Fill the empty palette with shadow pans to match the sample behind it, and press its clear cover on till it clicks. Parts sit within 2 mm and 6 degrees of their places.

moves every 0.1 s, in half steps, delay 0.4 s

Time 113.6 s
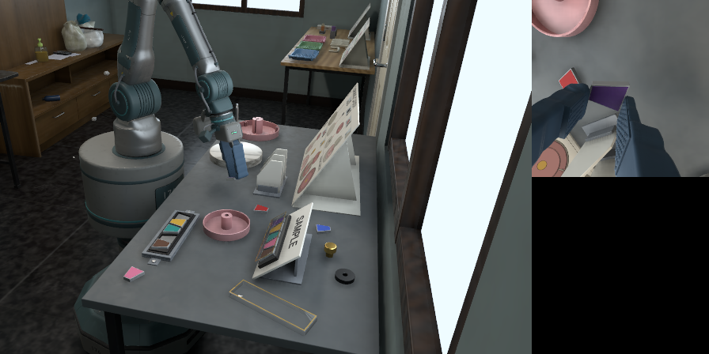C526 R480645534525595483446528580034e414514586

R450492450493468516500
R450496450499470518500
R450498450505470520500
R452502450511472521500
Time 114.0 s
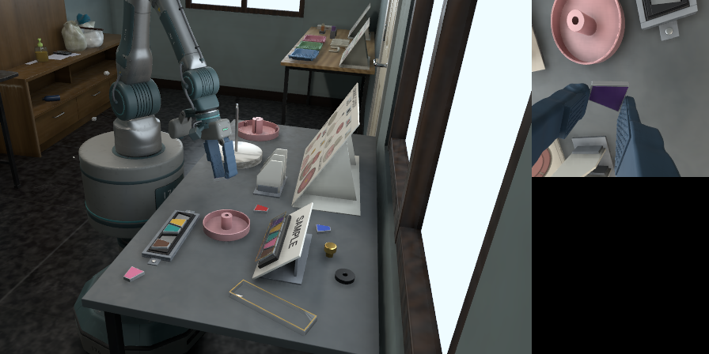C526 R470642523523595480426530560034e410513585

R452506450515474521500
R452508450521476521500
R454512454525480521500
R460522466527482519500
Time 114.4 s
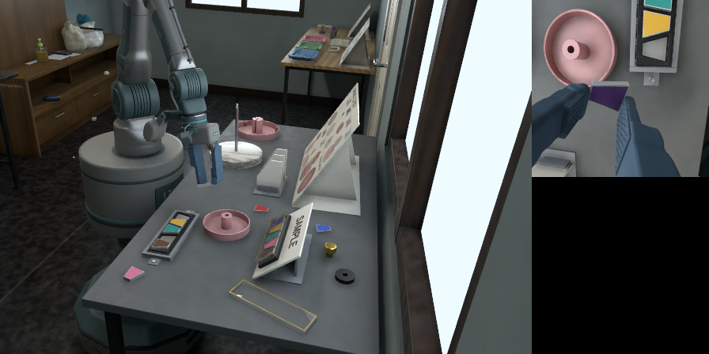C526 R459642512513598488411517542034e412515578

R467528480527484519500
R478528495527486519500
R488522505527488517500
R494512508518494511500
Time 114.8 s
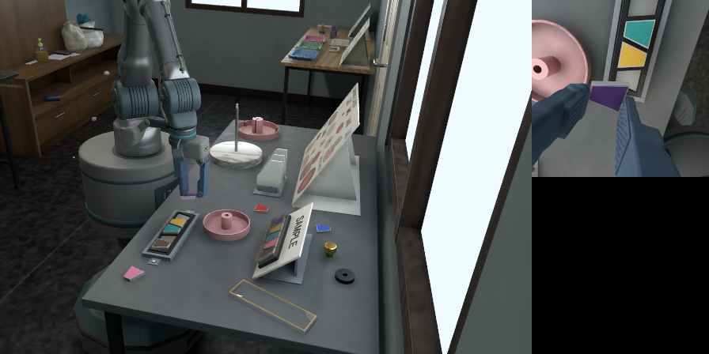C526 R450645502499600508404497528034e417521562

hold
hold
hold
R500498500500498500500
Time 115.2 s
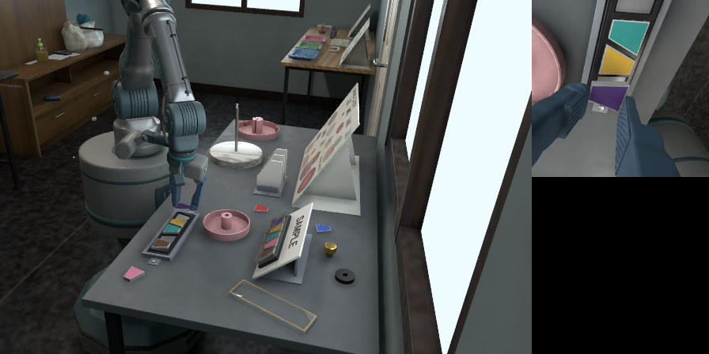C526 R447650501486596525403481517034e422528551

hold
R498504506500500502500
R493516516500500506500
R493522516502500508500
